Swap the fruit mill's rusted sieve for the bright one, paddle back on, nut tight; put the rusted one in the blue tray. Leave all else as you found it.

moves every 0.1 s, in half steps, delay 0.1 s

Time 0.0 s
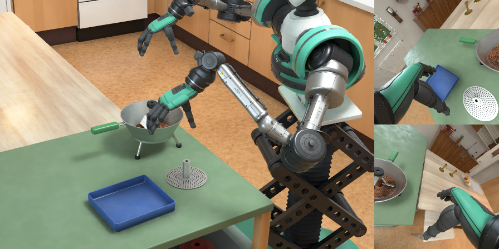C528 R484698752501600500401501483096t515488623i521606624m504606625r487607622l472604602e549681824 L496704632500600499599500516096t515512623i521394624m504394625r488393622l472396602e581701597

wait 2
R501500496496500499500
R503502488493500495500
R503506482488500493500
R506506474482500491500
R509506467477500487500e497502497
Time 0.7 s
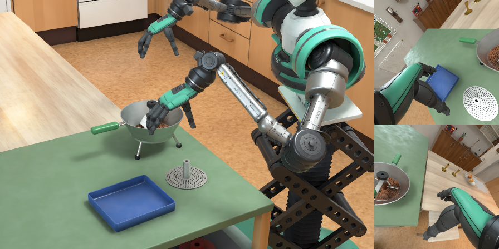C528 R485699748506599491402504483096t515488623i521606624m504606625r487607622l472604602e548682824 L496704632500600499599500516096t515512623i521394624m504394625r488393622l472396602e581701597

R510504459472502484500e497502497
R510502452467504480500e495506496
R514500448462504476500e494510493
R514494443457506472500e494512493
R516488439452508468500e495512491
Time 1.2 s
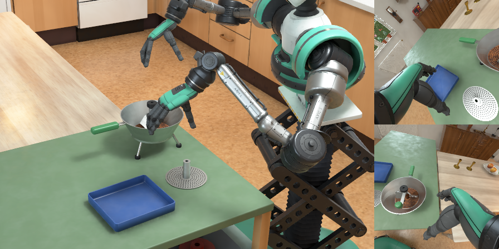C528 R489699733525588460403519483096t515488623i521606624m504606625r487607622l472604602e547684822 L496704632500600499599500516096t515512623i521394624m504394625r488393622l472396602e581701597

R515480435450510463500e495512491
R515470435445512459500e494514489
R510460437441514453500e494516489
R504450441440516446500e493518486
R496438447438518441500e493516486 L500498500
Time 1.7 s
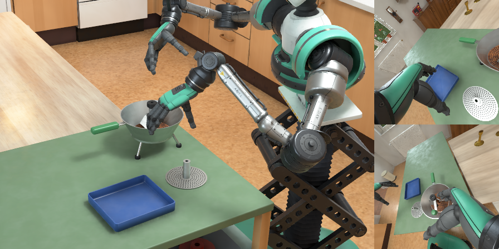C528 R493688714545541421415548477096t515488623i521606624m504606625r487607622l472604602e545688819 L496704632500600499599500516096t515512623i521394624m504394625r488393622l472396602e581701597

R484432455434520433500e493518484
R470428467433522426500e493520484
R454424481433522419500e494522483
R437428496432522412500e494524483
R418436510431522408500e495522481
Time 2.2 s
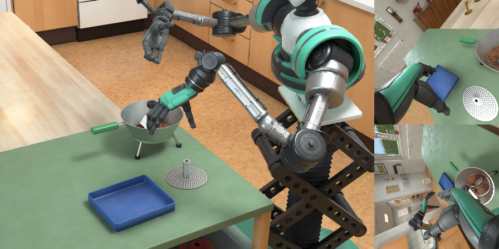C528 R482665706525458413455575451096t515488623i521606624m504606625r487607622l472604602e542694814 L496704632500600499599500516096t515512623i521394624m504394625r488393622l472396602e581701597

R404454524431522403500e495524481
R394470539430520401500e499524482
R389494552431520403500e499524482
R387514561435520409500e501520486
R394538565439520415500e504518489
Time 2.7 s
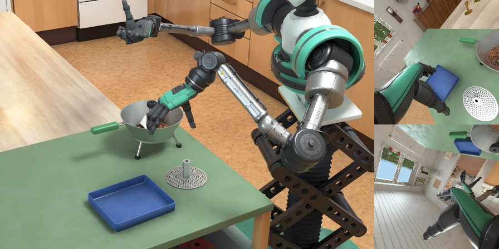C528 R450658719452424457502548412096t515488623i521606624m504606625r487607622l472604602e541699809 L496704632500600499599500516096t515512623i521394624m504394625r488393622l472396602e581701597

R407552571446522425500e507516494
R422560572457524435500e511512500
R439564572470526447500e513508505
R454564572482526458500e514504512
R468562569494524465500e517500517
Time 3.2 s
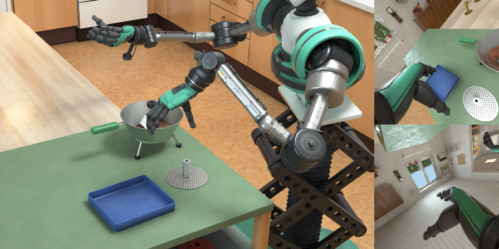C528 R428676740411455497498512401096t515488623i521606624m504606625r487607622l472604602e544701810 L496704632500600500599500516096t515512623i521394624m504394625r488393622l472396602e581701597

R481558564506520470500
R493554555512516475500
R500554548516510476500e520494521
R506552539516504476500e518492520
R512552530519498475500e517490522
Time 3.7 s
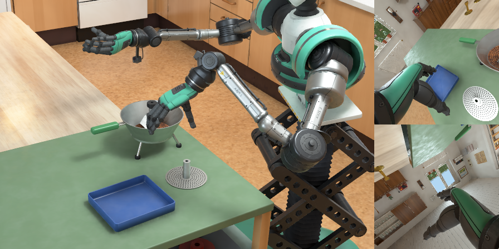C528 R426692754403478505490524403096t515488623i521606624m504606625r487607622l472604602e549699816 L496704632500600500599500516096t515512623i521394624m504394625r488393622l472396602e581701597

R515550521517492474500e514488519
R516546509512486470500e506490511
R513544494505480461500e494492500
R502538479498480452500e473496483
R488524470490486444500e452496464
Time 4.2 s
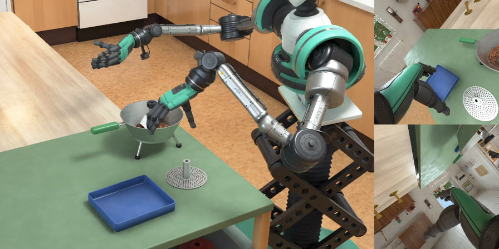C528 R429707754402516488516530406096t515488623i521606624m504606625r487607622l472604602e548697817 L496704632500600499599500516096t515512623i521394624m504394625r488393622l472396602e581701597

R482516465488498439500e438494450
R480506464491508436500e433488441
R486498464493514437500e433480437
R494492467497518438500e438472439
R502486473500522442500e446466442
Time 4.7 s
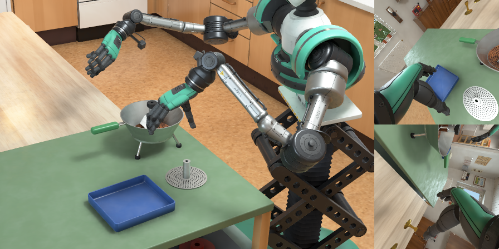C528 R426709745422562493519514403096t515488623i521606624m504606625r487607622l472604602e531693801 L496704632500600499599500516096t515512623i521394624m504394625r488393622l472396602e581701597

R513484477500524442500e454464447
R524478477497524443500e461462452
R534480479495524442500e468466457
R542478480494522444500
R546478482494518446500
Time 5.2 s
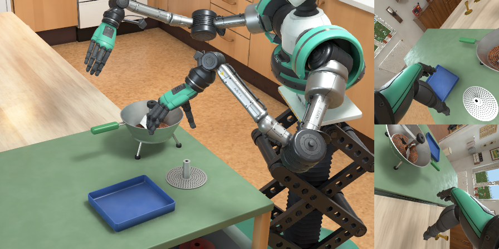C528 R435706740465594504503505400096t515488623i521606624m504606625r487607622l472604602e521684789 L496704632500600499599500516096t515512623i521394624m504394625r488393622l472396602e581701597

R548476483493516448500
R549476485494514450500
R548476487494510457500
R543476489494506461500
R535478493494506465500
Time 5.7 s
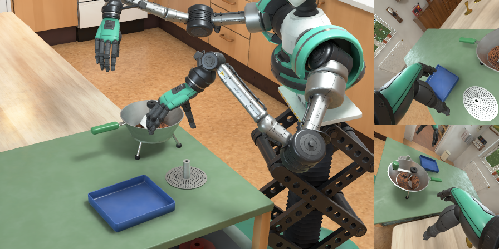C528 R449699736508600500492501400096t515488623i521606624m504606625r487607622l472604602e518679783 L496704632500600499599500516096t515512623i521394624m504394625r488393622l472396602e581701597

R530482495497504471500
R523484496498502478500
R518486499498502484500
R512492498499502491500
R504496500500500496500
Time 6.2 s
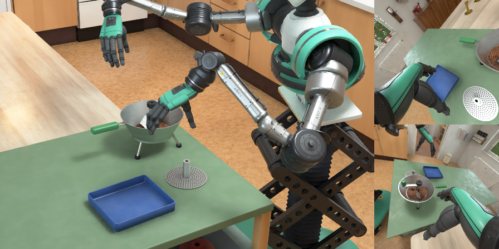C528 R456696735527596497489500401096t515488623i521606624m504606625r487607622l472604602e517677781 L496704632500600500599500516096t515512623i521394624m504394625r488393622l472396602e581701597

hold
hold
hold
B500498504
B502494513
R502500501 B504487526
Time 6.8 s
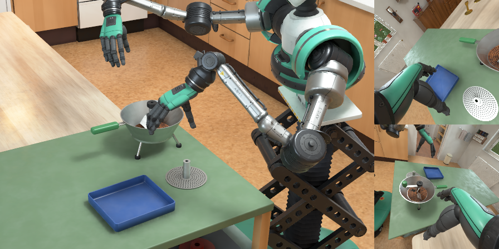C528 R455695734528596498491500400096t515488623i521606624m504606625r487607622l472604602e515676780 L497704632500600500598500517096t515512623i521394624m504394625r488393622l472396602e582701598

B506481538
B507476549
B509471559
B510467567
B512465572
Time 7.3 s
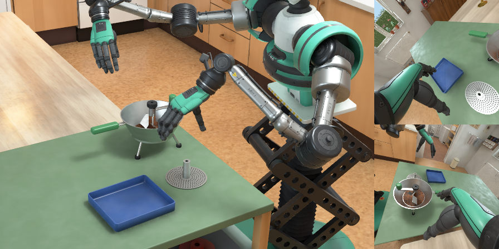C528 R448695718528596502508500400096t515488623i521606624m504606625r487607622l472604602e497677773 L506704624500600500594500534096t515512623i521394624m504394625r488393622l472396602e598701607

B512464575
B512464576
B512465574
B511466569
B510470562
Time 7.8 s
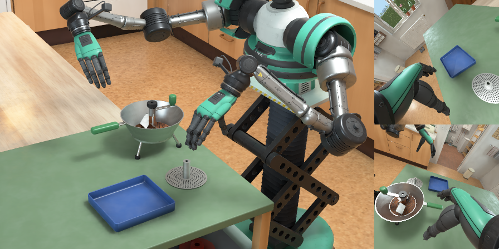C528 R442695688526596511538500407096t515488623i521606624m504606625r487607622l472604602e474676757 L525704616500600499579500561096t515512623i521394624m504394625r488393622l472396602e617701625

B508474554
B506479543
B504485531
B503491518
hold
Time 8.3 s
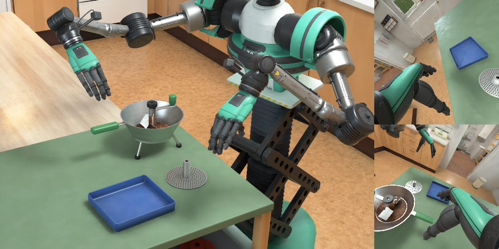C528 R442696673524596514551500414096t515488623i521606624m504606625r487607622l472604602e464676746 L535704614500600499570500572096t515512623i521394624m504394625r488393622l472396602e624701636

hold
hold
hold
hold
hold
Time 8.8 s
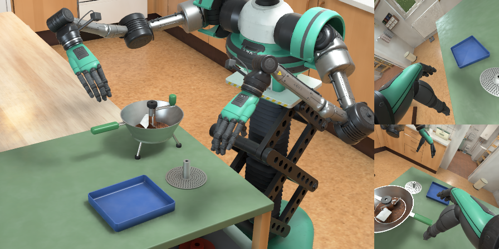C528 R442695673524596514551500414096t515488623i521606624m504606625r487607622l472604602e464677746 L535704614500600499569500572096t515512623i521394624m504394625r488393622l472396602e624701636

R500510500e502514494 L500508500e498510499
R501526498e500540489 L500526500e494530498
R499544497503500499500e497564486 L498544499501500498500e493550495
R496554499e494576487 L499554497e493558495
R498556499e495576491 L499552497e495558496
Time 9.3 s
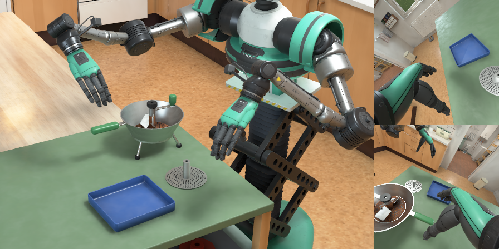C528 R442703673524596515551501414096t515488623i521606624m504606625r487607622l472604602e463689744 L535711614501600500569500572096t515512623i521394624m504394625r488393622l472396602e623710636

R500546500e494568493 L500544500e496552494
R502536501e492564493 L501538503e495548491
R502534501e491564490 L502534501e493550491
R502528501e491562490 L502528501e488548487
R501512503497500501500e491548490 Le486538486
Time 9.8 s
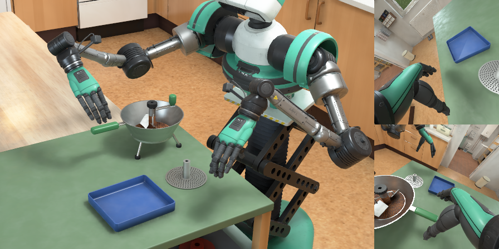C528 R442715672524596515551500414096t515488623i521606624m504606625r487607622l472604602e461707742 L535723614501600500570500572096t515512623i521394624m504394625r488393622l472396602e621724634

R503496503e496522494 L502498501499500502500
L501494503
hold
hold
R498504499
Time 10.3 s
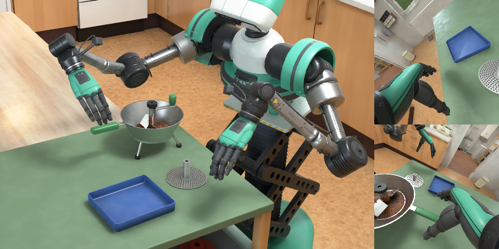C528 R442715673524596514551500414096t515488623i521606624m504606625r487607622l472604602e461710741 L535723614500600499569501572096t515512623i521394624m504394625r488393622l472396602e620726633

hold
Li501500500r500507501l500501501
Li502500500m501500500r500533498l501518507
Lm502500500r501561474l505549500
Li502500500r502554453l507562474
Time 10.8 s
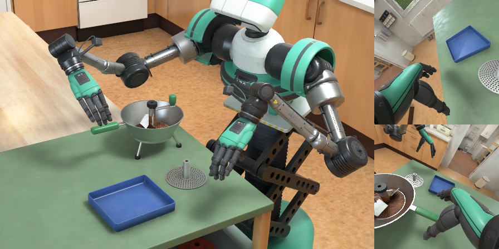C528 R442715673524596514551500414096t515488623i521606624m504606625r487607622l472604602e461710741 L535724614500600499569501572096t515512623i522395624m505394625r488416622l473407607e620726633

Lr500529451l505543454
Lr501507473
Lr501501489
Lr501500495l500499493
Lr500500498
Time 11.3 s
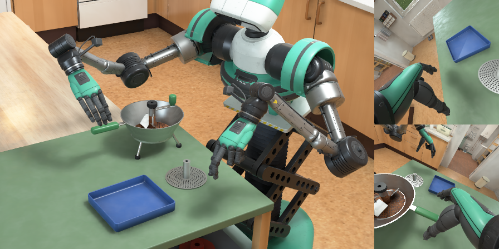C528 R442715673524596514551500414096t515488623i521606624m504606625r487607622l472604602e461710741 L535724614500600499569501572096t515512623i524395624m506394625r490460568l478461563e620726633

Ri501500500r500493501l500499501 Lr500500499l501500498
Ri502500500m501500500r500467498l502482507 Ll501500499
Ri502500500m502500500r502439474l505451500
Rr502446453l507438474
Rr504470452l505457454
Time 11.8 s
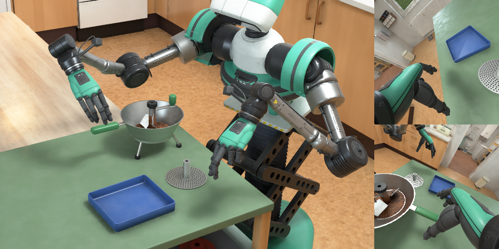C528 R442715673524596514551500414096t515488623i523606624m505606625r486555608l474567608e461710741 L535724614500600499569501572096t515512623i524395624m506394625r490460567l479461560e620727633

Rr502493473
Rr500499492l501500480
Rr500500495
R499504497t500505501i501492501m500495500l500500496 L497498507500504500500t500495501i500508501m500505500
R494510493500498500500t500510501i501486501m500489500 L488494519500512500500t500490501i500514501m500511500
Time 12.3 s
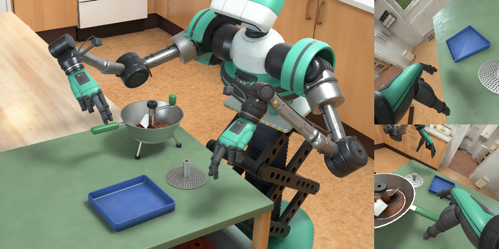C528 R442715673524596514551500414096t515488623i523605624m506606625r490540568l479539561e461710741 L535724614500600499570500572096t515512623i524395624m506394625r490460567l479461560e620727633

R493512491t500512501i500486501m500488500e496488499 L478490534500520500500t500489501i500514500m500512500
R493512491t500513500i500488500m500488500e495488502 L467488549500528500500t500487500i500511500m500512500
R493508495500500500500t500512500i500489500m500488500e494490504 L461484560500534500500t500488500i500512500m500512500e473484483
R496504499t500513500i500489500m500488500e494492504 L458484563500536500500t500488500i500512500m500512500e471480482
R499502497500500500500t500511500i500496500m500488500e496494505 L458484563502538501500t500488500i500505500m500512500e460492488
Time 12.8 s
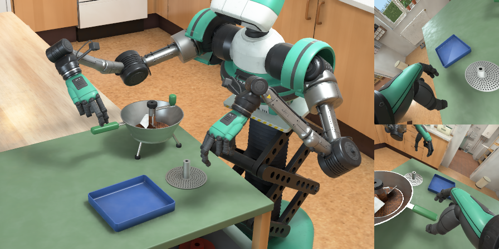C528 R440718671524596515552500414064t515507624i524584626m506587625r490540567l478539559e460707741 L527721626500600499585500553064t515494624i524417625m506413625r490460567l479461560e613724630

Rt500505500i500495500m500495500e496494505 L459484565502538501500t500495500i500504500m500505500
Rt500503500m500496500 L459484565500538500500t500497500m500504500
Rt500503500r500501499 L458482563500538500500t500498500r500500499
Rt501519497i499490499m500489498r500500498l501501498 L458484563502538501500t501482498i499509499m500510498r500500498l500500498
Rt500501500i500499500m501499500r500500499l501500500 L458484563502538501500t500499500i500501500m500501500r500500499l500500499
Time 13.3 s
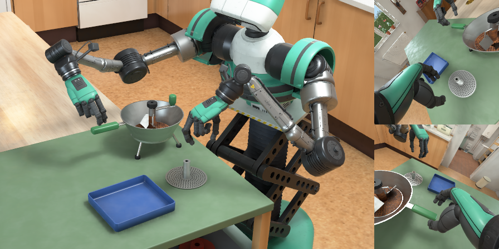C528 R440719670524596515552500414046t515516624i524577626m506578625r490540566l478539559e459706742 L515716643501600499598500520047t515484624i524423625m506422625r490460566l479461560e598724629

Ri500502500 L458484563502536501500t500502500i500498500
Rm500505501r500500501 L459484565502536501500r500500501l500500501
L459484565499538502500
L458484563499538502500
L458484563502536501500
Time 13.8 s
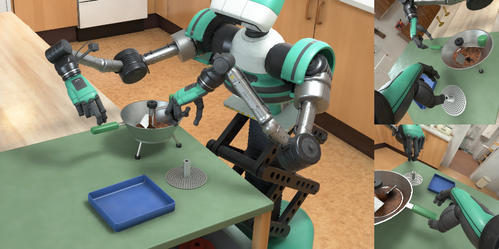C528 R440719670524596515552500414046t515516624i524577625m506577625r490540566l479539559e459706742 L504712661500600499599499484045t515483624i524423625m506423625r490460566l478461560e581721631

L458482563502536501500
L458482563502538501500
L459484565500538500500
L459484565500536500500e449466514
L458484563501536503500e458450503
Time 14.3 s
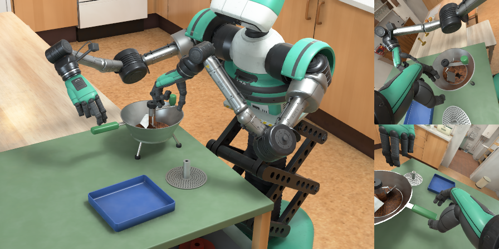C528 R440719670524596515552500414046t515516624i524577625m506577625r490540566l479539559e459707742 L492708679501600499587499451045t515483624i524423625m506423625r490460566l478461560e565714637

L458486561501536503500e462444502
L461490560502536501500e461448510
L467500551502530501500e467468517
L478516532502518501500
L490522515502508501500
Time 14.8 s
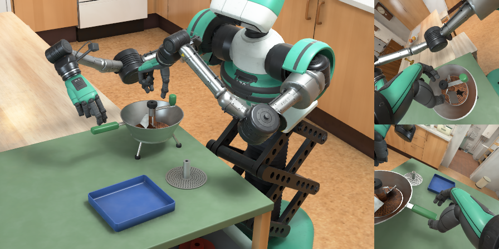C528 R440718671524596515552500414046t515516624i524577625m506577625r490540566l479539559e459707742 L482707694501600499568499426045t515483624i524423625m506423625r490460566l478461560e555704640

L498514506
hold
L500500500499500502500
hold
hold
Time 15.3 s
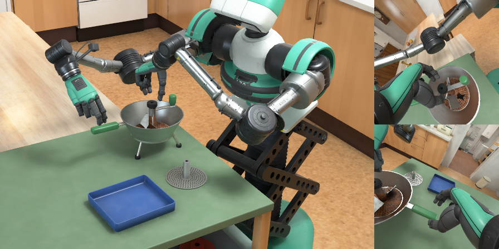C528 R440719670524596515552500414046t515516624i524577625m506577625r490540566l479539559e459707742 L481709695500600499566499425045t515483624i524423625m506423625r490460566l478461560e555706640

R496512499t500503500i500498500m500498500e497496507 L494518498t500497500i500502500m500502500
R492528499t500506500i500495500m500495500e495496513 L490538498t500495500i500505500m500505500
R494538500i500495500e497506512 L492544499
R496542500t500505500i500495500m500495500e501516509 L496538499t500496500i500505500m500505500
R498536499t500504500i500495500m500495500 L500522500t500496500i500505500m500505500
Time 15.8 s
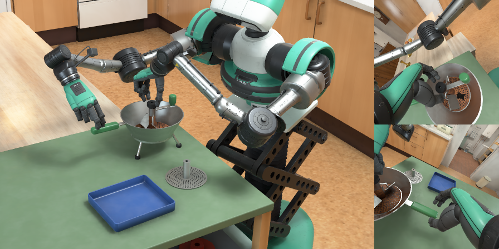C528 R439726670524596515552500414035t515522624i524572625m506572625r490540566l479539559e459708744 L479718695500600499566499425035t515478624i524428625m506428625r490460566l478461560e557710640

R500526500t500504500i500495500m500495500 Li500505500m500505500
R502514501t500504500i500495500m500495500 L502500501t499497500i500505500m500505500
Rt500504500i500495500m500495500 Lt500496500i500505500m500505500
Rt500504500i500495500m500495500 Lt500501500i500502500m501505500
Rt500504500i500499500m500499500 Li500499500m501505500
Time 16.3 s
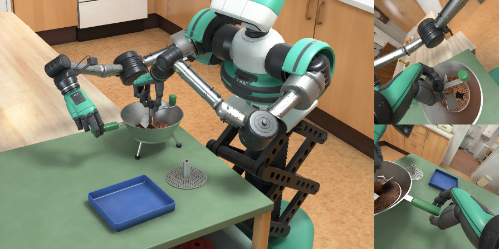C528 R439730670524596515552500414023t515527624i524566626m506566626r490540566l479539559e459710745 L479719695500600499566500425026t515475624i524433626m506435626r490460566l478461560e557710640

Rt500505500 Lt500494499i500504499m500502499
Rt500505499i499495499m500496499 Lt501484496i499509498m499506497r500499498l501500498
Rt501514495i499489497m500490496r500500498l500501498 L502498501500492500500t502475492i498513496m499511494r500500497
Rt502522491i498485495m500486494r500500497l500500497 L503498499500454500500t502479494i498511497m500510496r500500497l501500497
Rt502524491i498485495m499486494r500500497 L503498499500414500500m500510496r500500497
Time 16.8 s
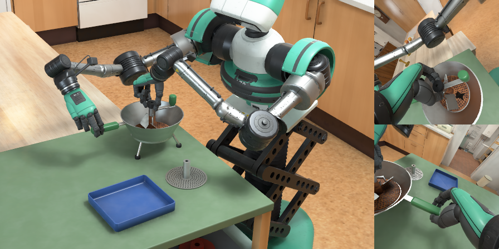C528 R439730670524596515552500414019t516530624i524564626m506564625r490540565l479539558e459710745 L479719694500600499571499430023t514473624i524435625m506436625r490460564l479461558e559711639

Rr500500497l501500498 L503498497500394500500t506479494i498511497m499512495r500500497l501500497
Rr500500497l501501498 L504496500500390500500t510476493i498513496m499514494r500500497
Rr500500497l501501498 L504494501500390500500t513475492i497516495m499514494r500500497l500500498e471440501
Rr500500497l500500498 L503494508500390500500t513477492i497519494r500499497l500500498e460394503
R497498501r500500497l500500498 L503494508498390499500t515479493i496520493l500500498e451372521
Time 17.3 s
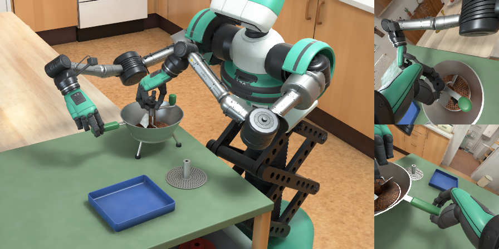C528 R439730670524596515552500415018t515530624i524563625m506564625r490540561l479540555e459710745 L480719694501600501598499520010t509464622i525434626m506445622r490460560l479461554e555699638

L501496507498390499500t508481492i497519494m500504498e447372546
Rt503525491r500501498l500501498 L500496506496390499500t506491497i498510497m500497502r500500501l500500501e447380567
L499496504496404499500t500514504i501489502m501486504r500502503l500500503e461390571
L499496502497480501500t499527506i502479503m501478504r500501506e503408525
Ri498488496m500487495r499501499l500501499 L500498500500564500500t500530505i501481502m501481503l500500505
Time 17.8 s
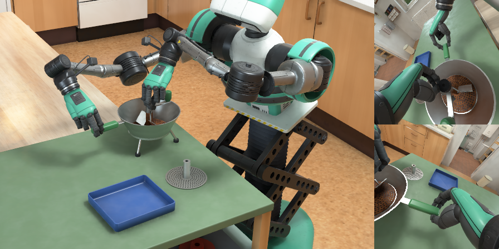C528 R439730670524596514552500415018t514530624i524562625m506564625r491540557l479541552e459710745 L480719695499600500550500587014t514464622i524435625m506435624r491461561l479461555e546669650

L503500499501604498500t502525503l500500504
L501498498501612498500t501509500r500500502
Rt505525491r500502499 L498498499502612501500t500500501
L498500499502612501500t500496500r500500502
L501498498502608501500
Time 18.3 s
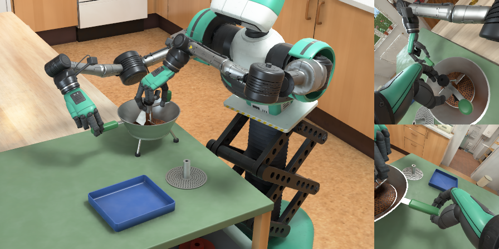C528 R439730670524596514552500415018t514530624i524562625m506564625r490542556l478542551e459710745 L480719695501600500599499515044t515484625i524425625m507425625r491461565l478461559e562676633

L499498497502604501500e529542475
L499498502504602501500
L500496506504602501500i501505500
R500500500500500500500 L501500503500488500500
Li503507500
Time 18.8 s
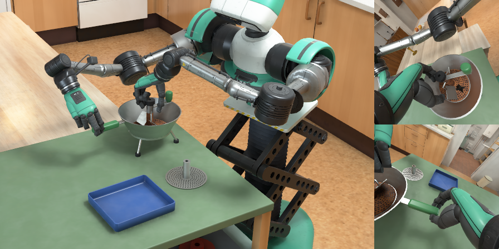C528 R439730670524596515552500415019t518529624i524562625m507564625r490543556l478542551e459709745 L478719693501600499577499436044t515482624i521421626m507425625r490460566l479461559e564684630

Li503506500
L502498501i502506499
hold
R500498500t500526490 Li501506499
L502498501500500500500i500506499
